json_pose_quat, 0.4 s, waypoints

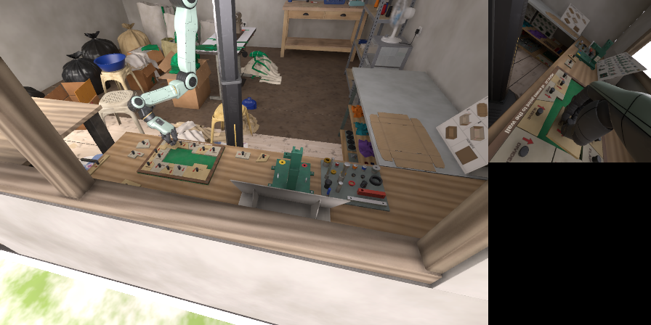R 272 330 87, 1 1 -100, -89 46 0, 6, tips 20 45 148, 31 69 150, 8 69 149, -13 50 70. Base. Camera -7 1377 886, -10 -71 -70, -99 16 -2
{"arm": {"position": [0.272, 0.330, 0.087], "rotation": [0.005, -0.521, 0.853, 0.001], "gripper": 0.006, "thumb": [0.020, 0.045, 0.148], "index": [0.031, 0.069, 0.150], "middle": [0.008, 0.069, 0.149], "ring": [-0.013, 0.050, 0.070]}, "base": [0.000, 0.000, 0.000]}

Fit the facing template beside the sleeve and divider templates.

{"arm": {"position": [0.261, 0.326, 0.047], "rotation": [0.003, -0.569, 0.822, 0.000], "gripper": 0.000, "thumb": [0.021, 0.050, 0.147], "index": [0.030, 0.065, 0.149], "middle": [0.008, 0.067, 0.148]}}
